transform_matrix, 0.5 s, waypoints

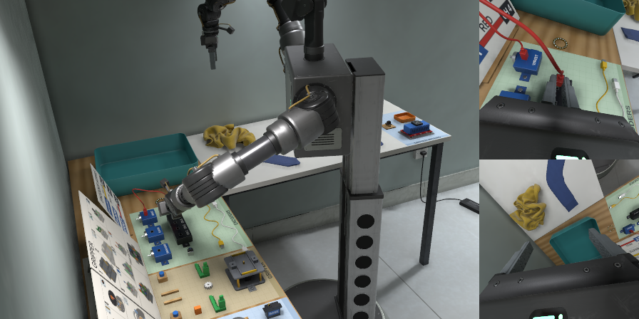R 410 -482 457, 0 0 -100, 0 100 0, 110. L 575 32 68, 28 -75 -60, -94 -34 0, 12. Base. Camera 247 1624 1074, 4 -89 -46, -100 -1 -7
right matrix: -1.000 0.000 0.000 0.410 0.000 1.000 0.000 -0.482 0.000 0.000 -1.000 0.457; gripper: 0.110
left matrix: 0.200 -0.940 0.276 0.575 -0.561 -0.341 -0.754 0.032 0.803 -0.004 -0.596 0.068; gripper: 0.012
base: 0.000 0.000 0.000

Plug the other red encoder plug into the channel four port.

right matrix: -1.000 0.000 0.000 0.410 0.000 1.000 0.001 -0.483 0.000 0.001 -1.000 0.456
left matrix: 0.202 -0.939 0.278 0.574 -0.563 -0.344 -0.752 0.031 0.802 -0.005 -0.598 0.057; gripper: 0.000
base: 0.000 0.000 0.001
